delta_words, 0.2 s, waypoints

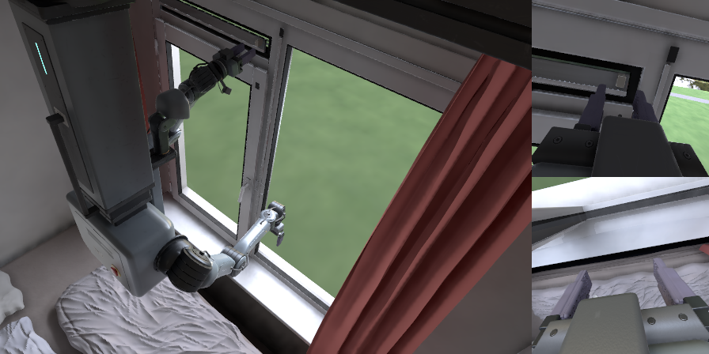R 186 1417 1068, 0 100 0, 77 0 -64, 94. L -8 526 1200, 63 -21 75, 77 0 -64, 42. Camera 1802, 8 68 73, 99 -11 0

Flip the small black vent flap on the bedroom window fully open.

L right 5 up 3 away 7 tipnear 2 ccw 1 tipleft 2
